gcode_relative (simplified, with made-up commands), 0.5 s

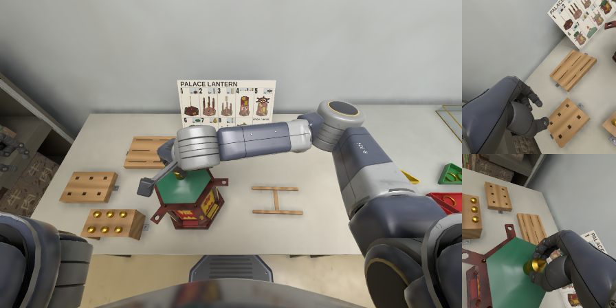R 342 150 289, 0 1 -100, 68 73 0, 20, tips 14 29 124, 24 64 125, 6 64 125, -10 42 56, -22 41 51. L 344 561 334, 0 1 -100, -96 26 0, 11, tips 15 -28 125, 15 -66 126, 6 -43 74, -10 -40 66, -21 -39 60. Base. Head 0 57. Camera 102 2 749, 54 0 -84, 0 -100 0

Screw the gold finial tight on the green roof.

T1 G91 G1 X0.3 Y0.0 Z1.0 A0.0 B0.2 C-13.9 S5.1
T1 M100 (thumb) 1.3 -1.3 0.1
T1 M100 (ring) 0.3 1.2 -0.6
T1 M100 (little) -0.4 1.0 -0.9
T2 G91 G1 X0.0 Y0.0 Z0.0 A0.0 B0.0 C0.0 S10.6
